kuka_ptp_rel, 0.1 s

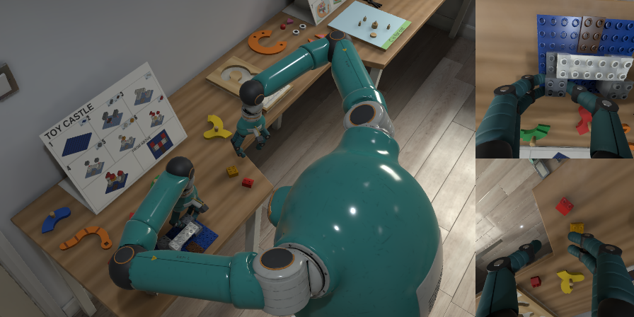R joints 81 77 -67 126 87 -83 17, 388 -230 110, -1 1 -100, 61 79 0, 41, tips 0 -30 145, 12 28 147, -12 28 147. L joints 86 41 -73 103 -105 86 163, 440 55 41, 0 0 -100, 12 99 0, 27, tips 0 24 145, 12 -20 146, -12 -20 146. Torso joints 442. Base. Camera -56 599 1195, 32 -55 -77, -86 -52 1

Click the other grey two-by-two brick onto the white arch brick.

R: PTP_REL {A1 -0.11, A2 -3.12, A3 -0.79, A4 -2.86, A5 -1.50, A6 0.12, A7 0.03}
L: PTP_REL {A1 0.05, A2 0.03, A3 0.05, A4 0.09, A5 0.06, A6 0.08, A7 0.06}
L: GRIP(30.6)
L: SET_thumb({thumb_x 0.0, thumb_y 1.7, thumb_z 0.1})
L: SET_index({index_x 0.0, index_y -1.4, index_z 0.2})
L: SET_middle({middle_x 0.0, middle_y -1.4, middle_z 0.2})
